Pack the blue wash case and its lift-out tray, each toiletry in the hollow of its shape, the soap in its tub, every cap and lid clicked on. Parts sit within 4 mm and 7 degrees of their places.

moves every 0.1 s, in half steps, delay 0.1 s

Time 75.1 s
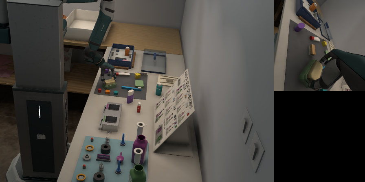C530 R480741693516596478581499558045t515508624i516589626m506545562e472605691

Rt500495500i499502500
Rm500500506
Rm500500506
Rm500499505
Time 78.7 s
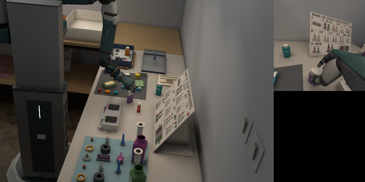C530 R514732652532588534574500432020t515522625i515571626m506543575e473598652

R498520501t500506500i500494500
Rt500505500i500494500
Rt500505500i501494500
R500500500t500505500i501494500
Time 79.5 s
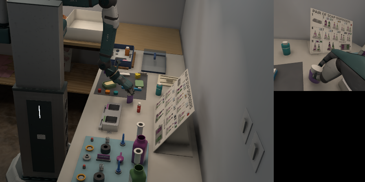C530 R514736653532588534574500432006t515531625i515562626m506543574e474603652

Rm500500497
Rt502514496m500500497
Rt501514496m500500497
R500498500m500500497
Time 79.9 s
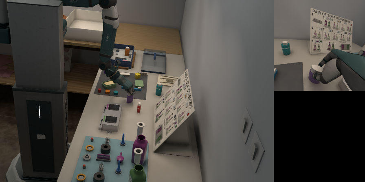C530 R514736653532588534574500432006t515532624i515561625m506544570e474603652

R500490500
R500476500m500500497
R500448500
R500422500
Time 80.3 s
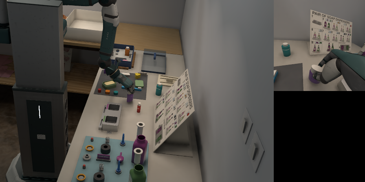C530 R514732653532588534574500432006t515532624i515561625m506544567e473601652

R500414500m500500497
R500418500
R501442502
R501468502t502513496m500501498
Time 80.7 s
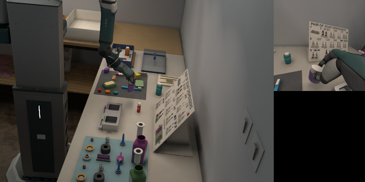C530 R514715652532588534573500432006t515532624i515561625m507544564e468584652

R501486502
hold
hold
hold
B502500500
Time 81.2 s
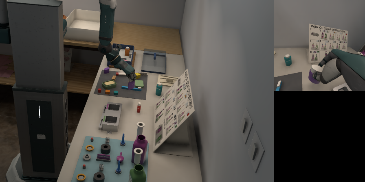C530 R514712652532588534574500432006t515532624i515561625m507545563e466580653

B509500498
B518500496
B528500495
B536500493
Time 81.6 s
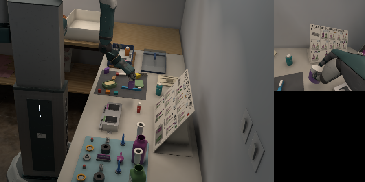C530 R514712655532588534573500432006t515532624i515561625m507545563e466580656

B545500491
B552500490
B559499489
B563499487
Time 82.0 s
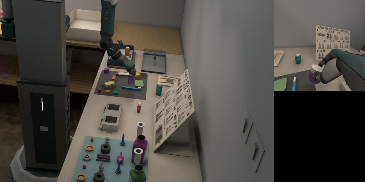C530 R514712671533588534572500430006t515532624i515561625m507545563e466580673

B567499488
B569499488
B570499487
B569499487
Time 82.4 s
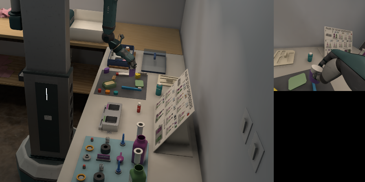C530 R515712695534588532569500427006t515532624i515561625m507545563e467580698

B568499488
B565499488
B561499489
B555500490
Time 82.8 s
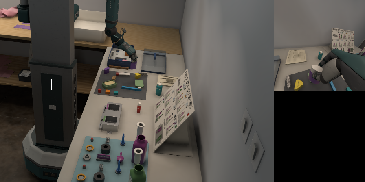C530 R517712719535588531566500425006t515532624i515561625m507545563e470580725

B548500492
B541500492
B532500493
B522500496
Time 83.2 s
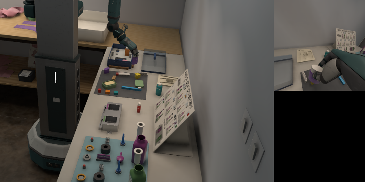C530 R519712737536589530564500423006t515532624i515561625m507545563e472580744

R499500498 B513500497
hold
hold
hold
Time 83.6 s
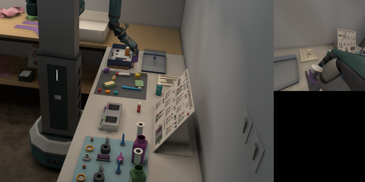C530 R520712742536588529563500423006t515532624i515561625m507545563e473580750

hold
hold
R495486512500498500500
R490472528500494500500
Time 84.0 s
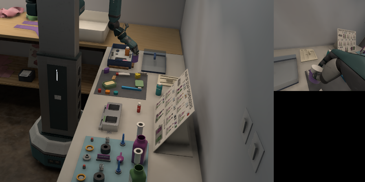C530 R520712742536588529563500423006t515532624i515561625m507545563e473580749

R478474563500486500500
R464484595500480500500
R458492616500474500500
R459498624500470500500
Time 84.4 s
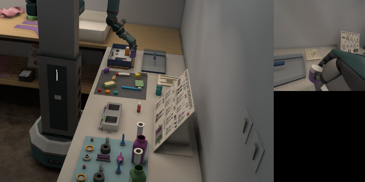C530 R515708754533589532570500429006t515532624i515561625m507545563e472575756

R456500629501468502500
R456500629501466502500
R456500629501466502500
R455502631500464500500
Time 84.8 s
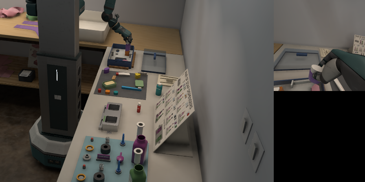C530 R505707780525589538584500446006t515532624i515561625m507545563e474574772

R455508631500462500500
R457518631500462500500
R457542626503464501500
R459566619503466501500
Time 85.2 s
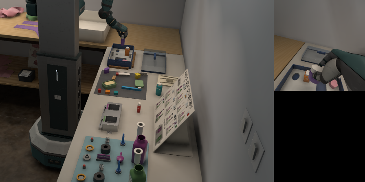C530 R496709806513589543596500471006t515532624i515561625m507545563e473576792

R470580591500472500500
R479580561500482500500
R489562531
R493542513
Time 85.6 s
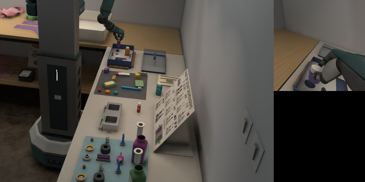C530 R489724825504589545600500490006t515532624i515561625m507545563e474592809

R497522505500498500500
hold
R500502500500500500500
hold
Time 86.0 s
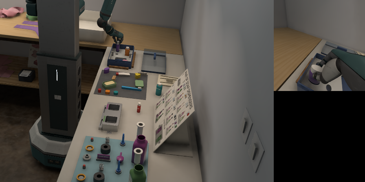C530 R488730827504589545600500492006t515532624i515561625m507545563e475599811

hold
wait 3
R500504500
R500508500499500498500
R500510500
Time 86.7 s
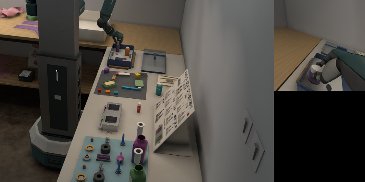C530 R488731827504589545600500492006t515532624i515561625m507545563e475599811

R500510500
R500508500500500500500
R499508498
R499510498
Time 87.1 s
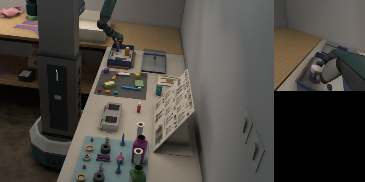C530 R488733827504589545600500492006t515532624i515561625m507545563e476602811

R499510498
R502508499
R502506499
hold
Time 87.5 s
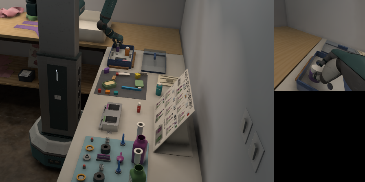C530 R488735827504589545600499492006t515532624i515561625m507545563e476604811

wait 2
Rt501507498i501494498
Rt500501500i500499500
Rt500498500i500502500
Rt500496500i500504500
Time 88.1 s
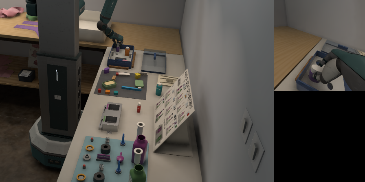C530 R488735827504589545600499492007t515531624i515562625m507545563e476604811

Rt500494500i500506500m500500502
Rt500494500i500506500m500497504
Rt500497500m500500505
Ri500501500m500500506
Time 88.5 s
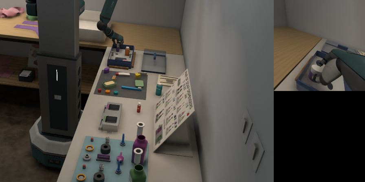C530 R488735827504589545600499492015t515526624i515567625m507544564e476604811

Rm500500506
Rm500500503
Rm500500502
Rm500500502
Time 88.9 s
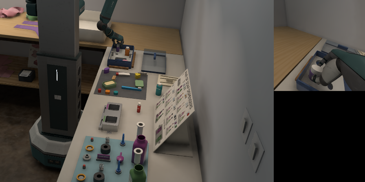C530 R488735827504589545600499492017t515525624i515569625m507544571e476604811

hold
R500492500m500500502
R500478500
R500458500
R500440500
